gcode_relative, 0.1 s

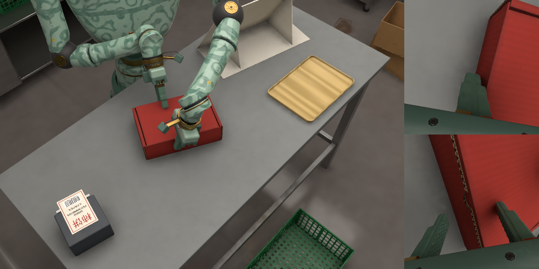R 350 17 71, 55 -1 -83, 83 -2 55, 70. L 529 14 57, -7 -26 -96, -100 1 7, 0. Base. Camera 1238 -153 1113, -55 19 -81, 33 94 0

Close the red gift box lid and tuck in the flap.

T1 G91 G1 X0.2 Y0.0 Z-3.1 A0.0 B0.0 C0.0 S69.7
